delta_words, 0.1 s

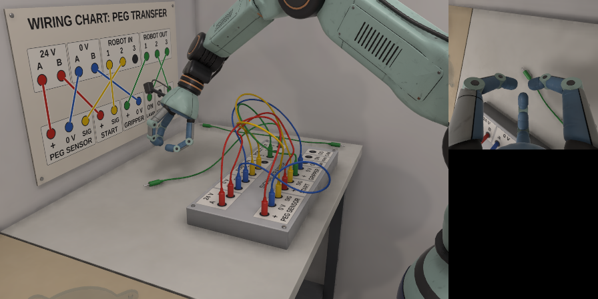R -156 345 922, -45 84 -30, 51 53 68, 21, tips 0 -19 133, 15 9 132, -16 9 132. Base. Camera 436, 0 36 93, 100 1 0

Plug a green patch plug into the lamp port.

R left 10 down 41 near 7 tipnear 7 cw 10 tipright 2 open 2t500500500i501500500m499500500
